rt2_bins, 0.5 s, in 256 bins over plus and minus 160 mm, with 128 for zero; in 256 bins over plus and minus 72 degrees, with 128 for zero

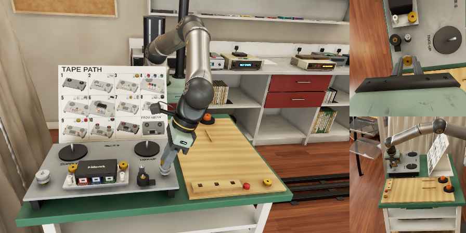R 715 -30 98, -1 -34 -94, -100 4 0, 25. Base. Camera 1234 -109 509, -88 17 -45, 16 99 5

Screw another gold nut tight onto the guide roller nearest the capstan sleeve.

0 128 129 128 128 128 107 255 128 128 128
